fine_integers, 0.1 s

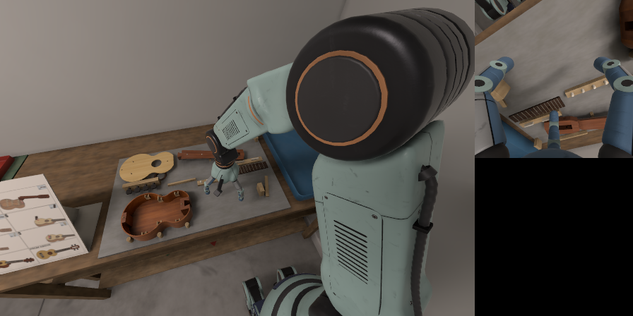R 385 143 92, 1 1 -100, 83 55 2, 127, tips 0 -72 146, 62 36 146, -62 36 147. Base. Camera 48 190 667, 62 -16 -77, -26 -97 0
38507,14313,9238,14839,27624,249,12747,0,-7182,14649,6206,3586,14649,-6201,3603,14689,0,0,0

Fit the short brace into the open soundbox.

38603,13147,9038,17798,25900,206,12809,0,-7220,14571,6217,3585,14640,-6212,3580,14659,-3,-7,0
